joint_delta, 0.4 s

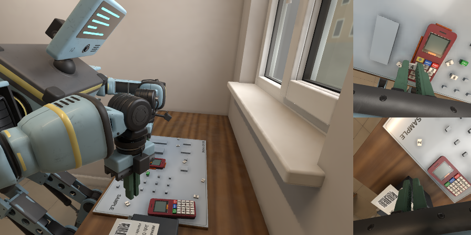R joints 135 59 -90 114 -82 96 -94, 477 -289 114, 0 0 -100, 52 86 0, 6. L joints 120 18 -83 110 87 -97 -82, 434 24 60, 0 0 -100, 12 -99 0, 14. Torso joints 280. Base. Camera 613 -682 460, -8 94 -34, 99 10 4

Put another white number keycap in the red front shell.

R501500501500501501500502 L510475490509512508455495 B500500500
